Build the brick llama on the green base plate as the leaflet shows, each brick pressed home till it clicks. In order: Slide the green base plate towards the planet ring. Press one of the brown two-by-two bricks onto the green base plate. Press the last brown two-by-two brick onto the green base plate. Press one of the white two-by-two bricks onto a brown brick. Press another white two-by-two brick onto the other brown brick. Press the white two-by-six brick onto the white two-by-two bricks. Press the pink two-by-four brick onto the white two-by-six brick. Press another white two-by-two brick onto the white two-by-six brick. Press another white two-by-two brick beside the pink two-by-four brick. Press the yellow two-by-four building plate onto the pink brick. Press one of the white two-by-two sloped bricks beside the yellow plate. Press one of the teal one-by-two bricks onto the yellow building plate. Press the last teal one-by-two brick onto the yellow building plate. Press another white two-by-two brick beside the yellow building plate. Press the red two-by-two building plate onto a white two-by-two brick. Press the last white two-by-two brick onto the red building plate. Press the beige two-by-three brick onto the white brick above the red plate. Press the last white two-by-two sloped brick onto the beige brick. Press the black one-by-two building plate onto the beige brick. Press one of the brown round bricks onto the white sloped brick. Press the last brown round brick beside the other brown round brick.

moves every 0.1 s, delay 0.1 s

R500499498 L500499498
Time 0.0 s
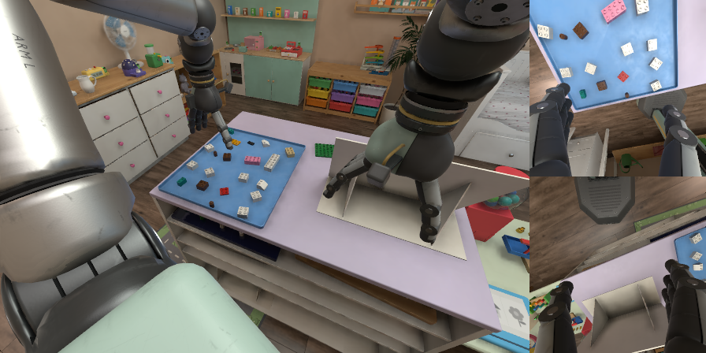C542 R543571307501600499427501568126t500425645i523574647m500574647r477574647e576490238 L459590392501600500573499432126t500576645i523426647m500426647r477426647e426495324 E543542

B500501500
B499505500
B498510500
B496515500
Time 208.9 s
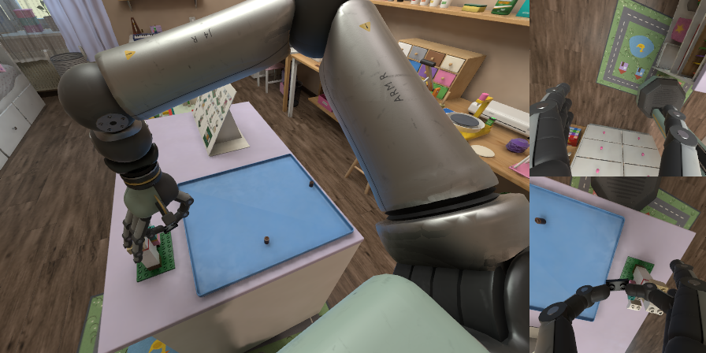C543 R443606318500600500425500434019t500481629i523579645m500517630r477582644e516513334 L331590237501600501585499552126t500576645i523426647m500426647r477426647e387495187 E468543

R457503484500526500500e457512481
R469510489500516500500e468514487
R485513494e482513495
R496509498500501501500e493507499
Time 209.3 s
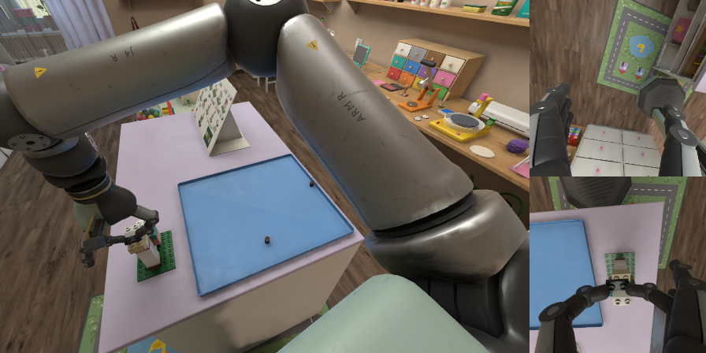C543 R427610312501600500408501461019t500481629i523578645m500517630r477582644e498517325 L332590237501600501585499552126t500576645i523426647m500426647r477426647e388495187 E468543

R501503500
hold
hold
hold
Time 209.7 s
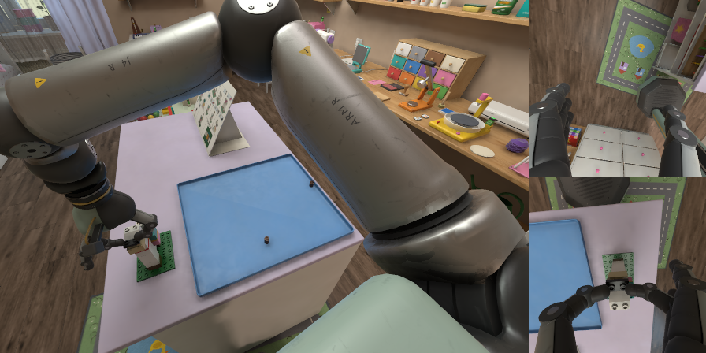C543 R426611312500600500408500461019t500481629i523578645m500517630r477582644e497517325 L331590237501600501585499552126t500576645i523426647m500426647r477426647e388495186 E468543

hold
R501502501
R500504502
R500503502
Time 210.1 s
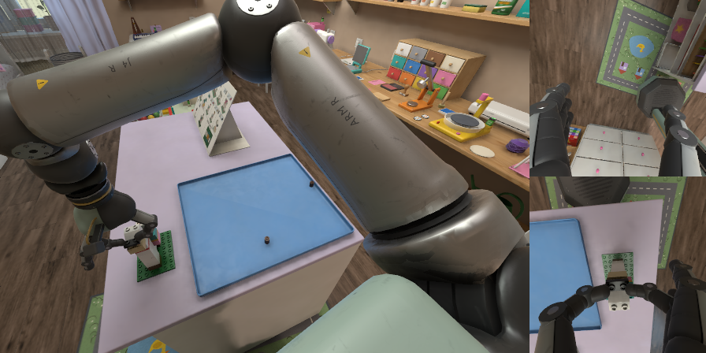C543 R426612313500600500408500461019t500481629i523578645m500517630r477582644e497518325 L331590237501600501585499552126t500576645i523426647m500426647r477426647e388495186 E468543

hold
hold
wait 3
R502500500
R502502499m500490496r500499500
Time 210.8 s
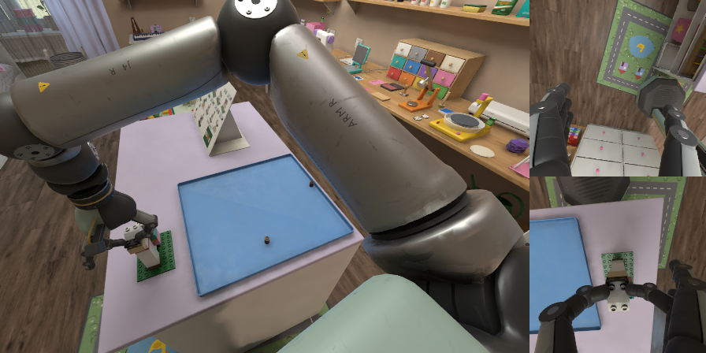C543 R426612313500600500408500461019t500481629i523578645m500517630r477582644e497518325 L331590237501600501585499552126t500576645i523426647m500426647r477426647e388495186 E468543

R502503499
hold
Rr500497501
hold
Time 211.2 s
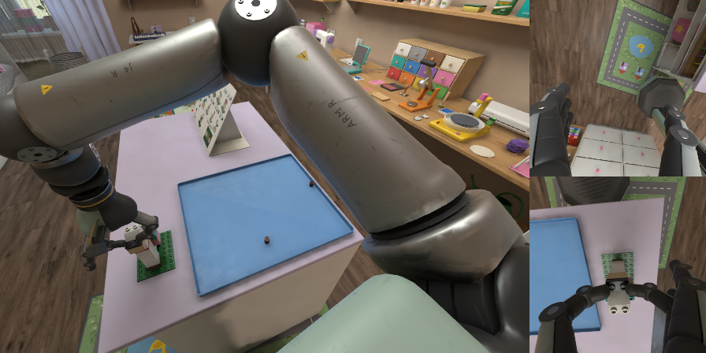C543 R426613313500600500408500461019t500481629i523578645m500517631r477580644e497519326 L331590237501600501585499552126t500576645i523426647m500426647r477426647e388495187 E468543

hold
R501500500500501500500
R501499501
hold
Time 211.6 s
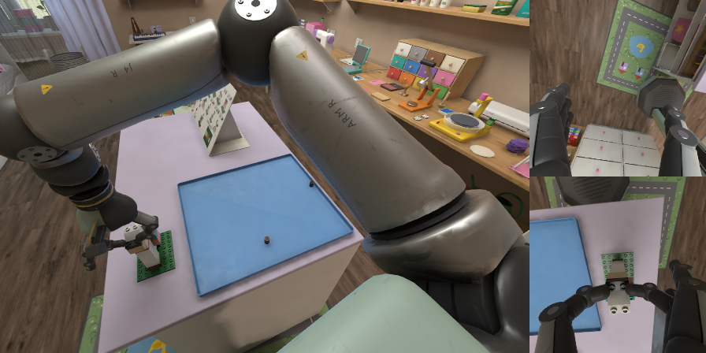C543 R426613313500600500408500462018t500481629i523578645m500517631r477578645e497519326 L331590237501600501585499552126t500576645i523426647m500426647r477426647e388495187 E468543

hold
hold
R501500500
hold
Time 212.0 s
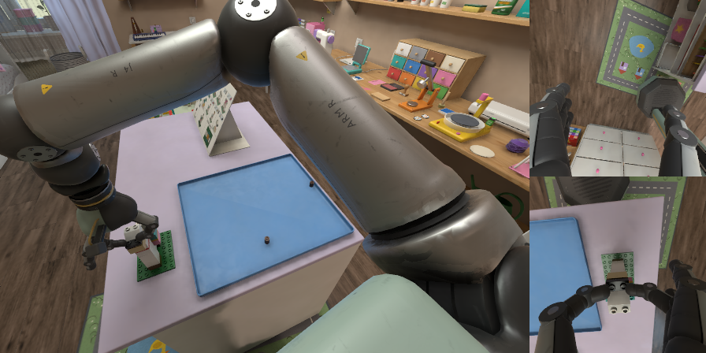C543 R426613313500600500408500462018t500481629i523578645m500517631r477578645e497519326 L331590237501600501585499552126t500576645i523426647m500426647r477426647e388495186 E468543

hold
R502502500
R502504500
R502505500
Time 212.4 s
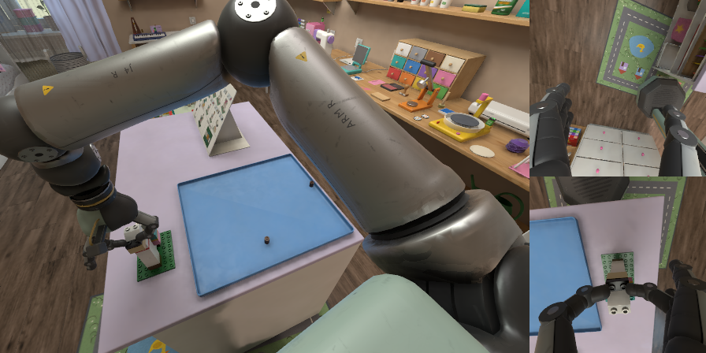C543 R426613313500600500408500462019t500481629i523578645m500518631r477578645e497519326 L331590237501600501585499552126t500576645i523426647m500426647r477426647e388495187 E468543

R502506500
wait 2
R502504500
hold
Rt500506497m500493498
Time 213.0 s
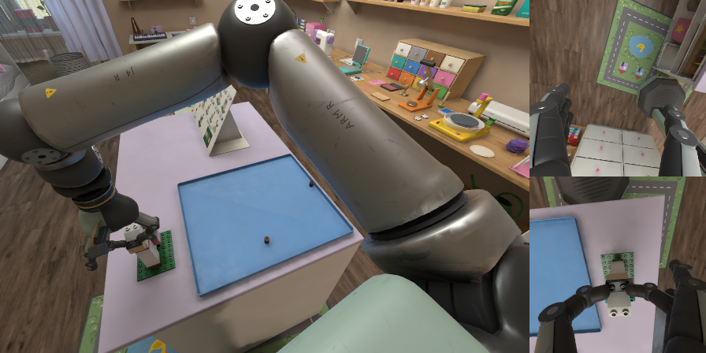C543 R426614313500600500408500462019t500481628i523578645m500518630r477578645e497520326 L331590237501600501585499552126t500576645i523426647m500426647r477426647e387495187 E468543

R502502500t500502499m500497499
R501500500t500499500m500500501
R501499500m500501500
R502497500t500498500
R502493499
R502489499i500508496m500501500r500508496
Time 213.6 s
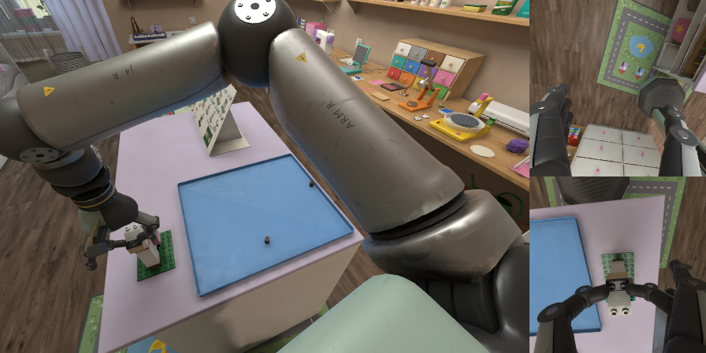C543 R426613313500600500408500462021t500480629i523578645m500518630r477578645e497519326 L331590237501600501585499552126t500576645i523426647m500426647r477426647e388495186 E468543

R503483500i500514492r500516491
R507478501i500519488r500517490e507482494
R523478506i500515489m500501500r500515490e522476499
R540481511500501500500i500511492r500510492e537480511
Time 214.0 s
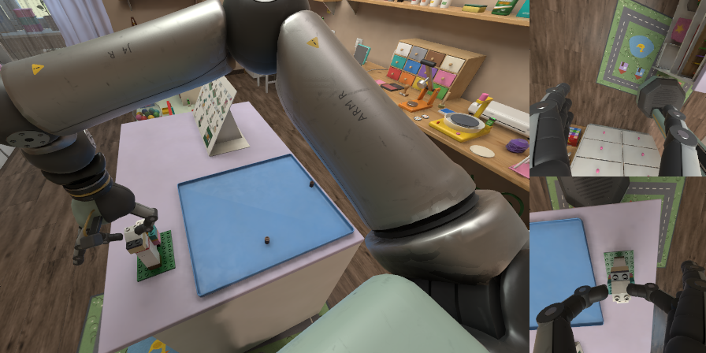C543 R428606314500600500408500462022t500479628i523593637m500519630r477593637e499515325 L332590237501600501585499552126t500576645i523426647m500426647r477426647e388495186 E468543

R553489515i500507495r500507494e547489520
R560496517500501500500e552495523
R560502517500501500500i500501499r500503498e553499520
R559506516i500501499e552503517
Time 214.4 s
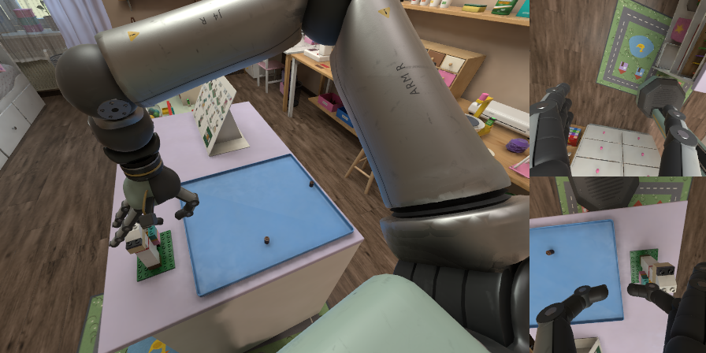C543 R454602321499600500407499463023t500479628i523601631m500520630r477602629e526508334 L331590237501600501585499552126t500576645i523426647m500426647r477426647e387495186 E468543

R555516515500502499500i500502498e547510516
R552527515e542516516
R547538514e535522515
R542543512500501500500e531528515
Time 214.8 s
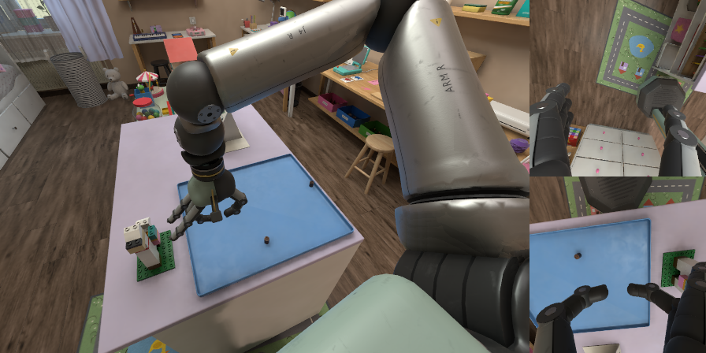C543 R477614328500600500406500465023t500479628i523601631m500520630r477603629e545515341 L331590237501600501585499552126t500576645i523426647m500426647r477426647e387495187 E468543

R541545512500502500500i500503497e530534515
R540545512
R538543510
R534540509500501500500
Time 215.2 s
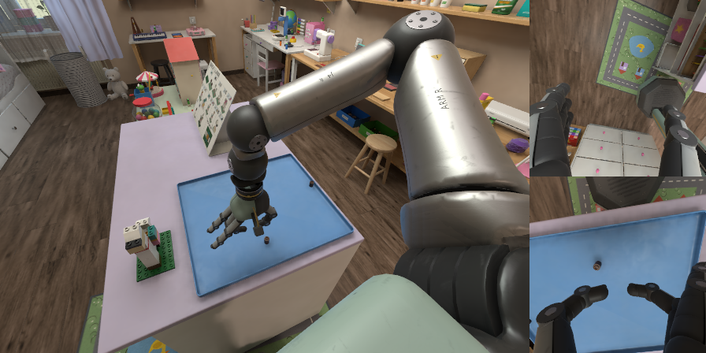C543 R494633332500600500406500466023t500479628i523601631m500520630r477603629e559529346 L331590237501600501585499552126t500576645i523426647m500426647r477426647e387495186 E468543

R523533506
R513524503
R505512501501500499500e497503502
hold
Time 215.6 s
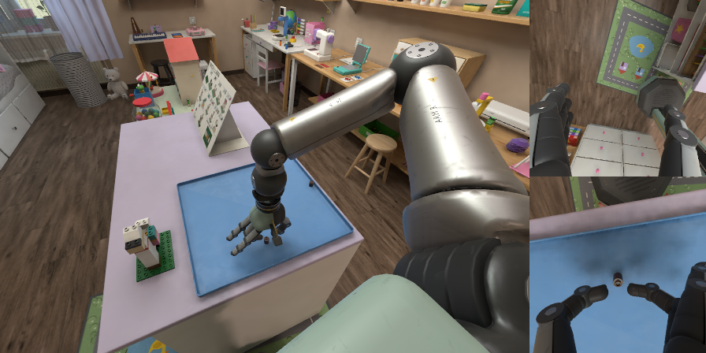C543 R500644334500600499405500467023t500479628i523601631m500520630r477603629e564536347 L331589237501600501585499552126t500576645i523426647m500426647r477426647e387495186 E468543

R500499500
hold
Rt500502500i500502498m500499500
R500501500500500501500t500501500
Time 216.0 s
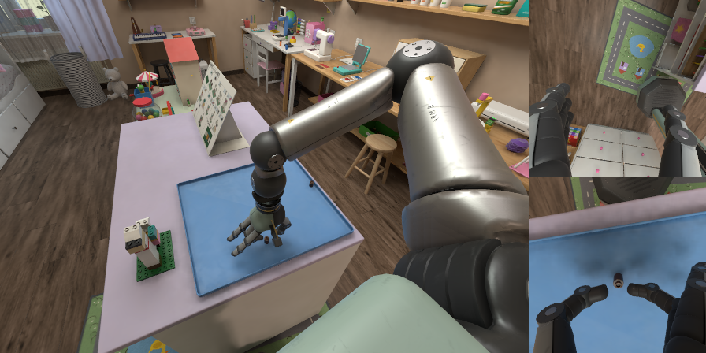C543 R500645335500600500406500467023t500479628i523600631m500520630r477603629e563536348 L331590237501600501585499552126t500576645i523426647m500426647r477426647e387495186 E468543

R500503500t500503499i500501499m500495498r500498501e503510502
R500505500t500502500i500503498m500498500r500500499e502514503
R501506500i500502498m500497499r500499500e500511502
R501504500t500500501i500503497m500500501r500502499
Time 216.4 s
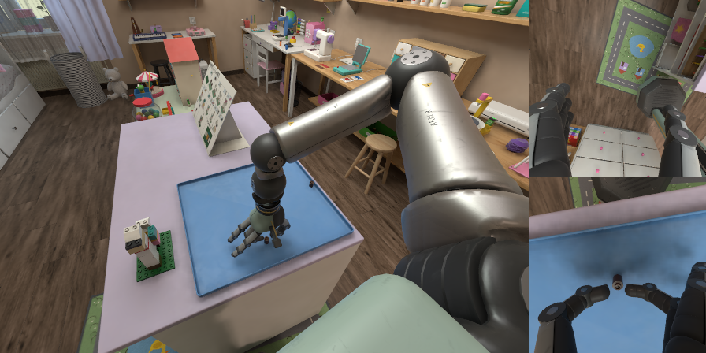C543 R500647335500600500406500467018t500481628i523601631m500517630r477601630e564540348 L331590237501600501585499552126t500576645i523426647m500426647r477426647e387495186 E468543

R501501499t500500501i500501499m500499500
Rt500503499i500497502m500495499r500498502
Rt500501500i500501500m500501501r500499500
hold
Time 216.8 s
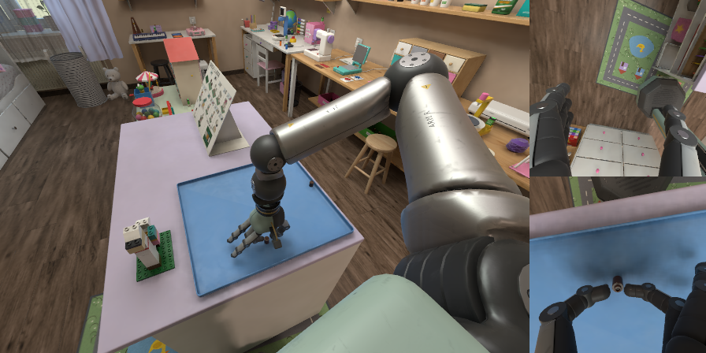C543 R500647335500600500406500467014t500482629i523600631m500514629r477601630e564540348 L331589237501600501585499552126t500576645i523426647m500426647r477426647e387495186 E468543

Rt500499500m500503501r500502498
Rt500503500m500496500r500502499
R501500499t500505500m500495500
R501501499m500495500
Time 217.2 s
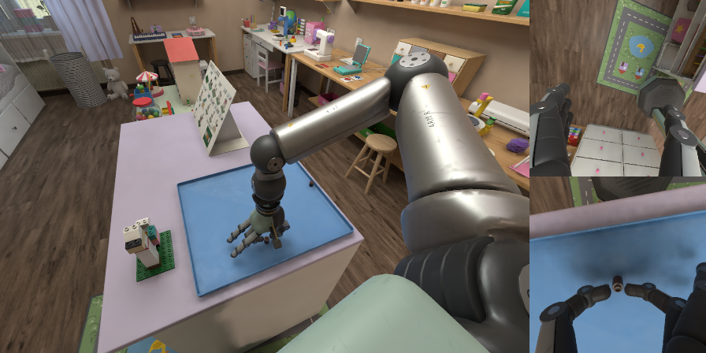C543 R500647335500600500406500467014t500483629i523602629m500515630r477603628e564540348 L331589237501600501585499552126t500576645i523426647m500426647r477426647e387495186 E468543

Rt500504500m500495500
Rt500500499m500498499r500499501
Rt500502498i500497503m500495497r500497502
Ri500495505r500496504
Rt500503499i500494505m500494498r500496504
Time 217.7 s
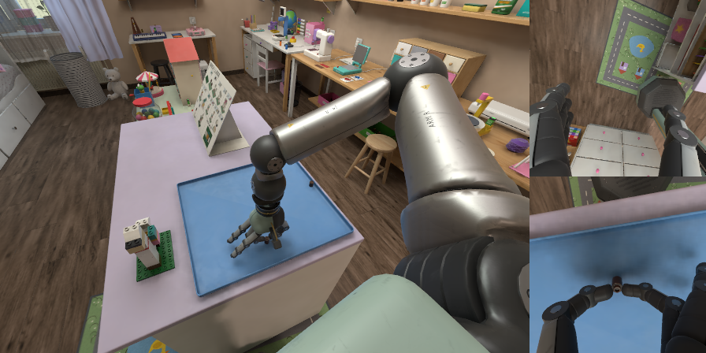C543 R500647335500600500406500467010t500485628i523601631m500512630r477600631e563540349 L331590237501600501585499552126t500576645i523426647m500426647r477426647e387495186 E468543

R501498500i500496503m500495498r500494505
R501494500i500498501r500496503
R501488499
R500481499t500505498i500502499m500494497r500501499
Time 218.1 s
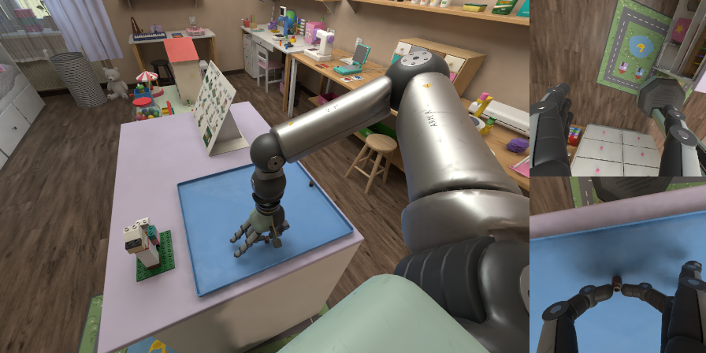C543 R500645334500600500406500467009t500485629i523592638m500512630r477593637e564539348 L331589237501600501585499552126t500576645i523426647m500426647r477426647e387495186 E468543

R493471498t500505497i500502499m500493496r500501499
R482462496
R468459493500499500500t500506497i500498501m500491496r500501500
R457461490t500507496i500498502m500490495r500501500e459473497
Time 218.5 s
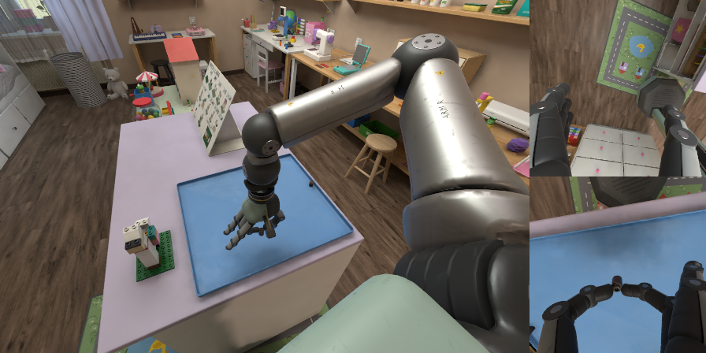C543 R494632334499600500406500467009t500485629i523593637m500512630r477590639e562533347 L331589237501600501585499552126t500576645i523426647m500426647r477426647e387495186 E468543

R451464489500499500500e453474495
R450465489500498500500i500499500m500489494r500498501e452471489
R450466489e453468483
R450465489500498500500i500496502e455473482
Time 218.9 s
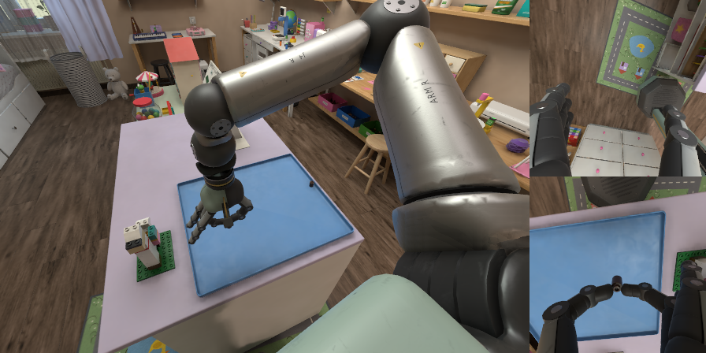C543 R473616329500600500406500465009t500485629i523589639m500512631r477588640e544521344 L331590237501600500585499552126t500576645i523426647m500426647r477426647e387495186 E468543

R450466489i500494504r500502499e456480481
R450468490499499501500i500493504e457484480
R448472489499498501500e455486476
R445479488i500498501e450485468
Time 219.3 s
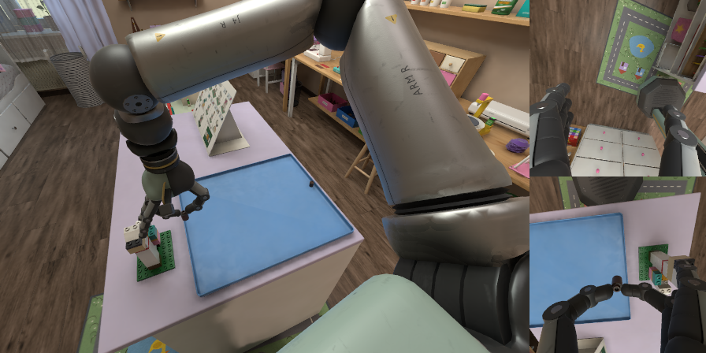C543 R450602325500600500407500463009t500485629i523583643m500512631r477587641e524511335 L331590237501600501585499552126t500576645i523426647m500426647r477426647e387495186 E468543

R445488488501499500500i500498501e448493467
R448497489501499500500e450504471
R458506491500499501500e459511478
R475513495
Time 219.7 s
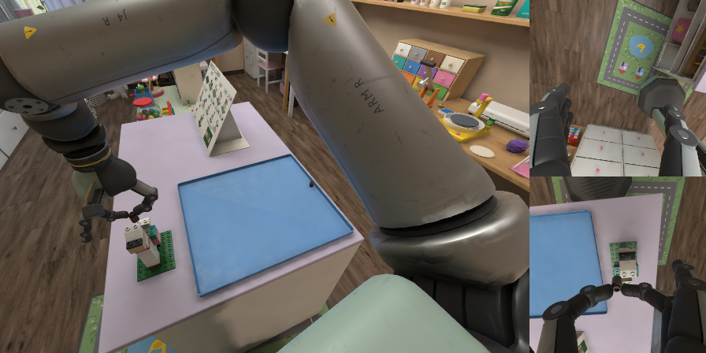C543 R426599320501600500408501461009t500485629i523581644m500512631r477588640e502508322 L331590237501600501585499552126t500576645i523426647m500426647r477426647e388495187 E468543

R491513499
hold
hold
R501499499
